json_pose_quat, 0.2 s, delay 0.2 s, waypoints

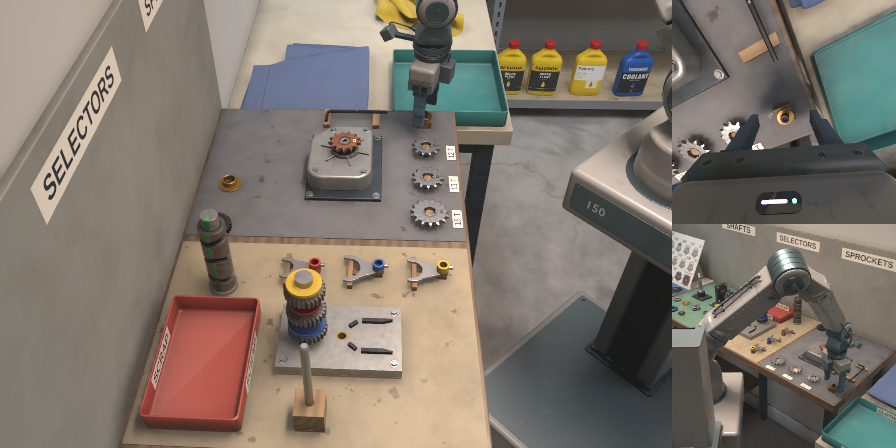R 167 -457 36, 1 -1 -100, -89 -45 0, 73. Base. Camera 994 284 809, -45 -56 -70, -77 64 -2
{"arm": {"position": [0.167, -0.457, 0.036], "rotation": [0.002, 0.851, -0.525, 0.008], "gripper": 0.073}, "base": [0.000, 0.000, 0.000]}

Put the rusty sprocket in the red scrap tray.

{"arm": {"position": [0.222, -0.452, 0.069], "rotation": [0.033, 0.886, -0.447, 0.123]}, "base": [0.000, 0.000, -0.001]}
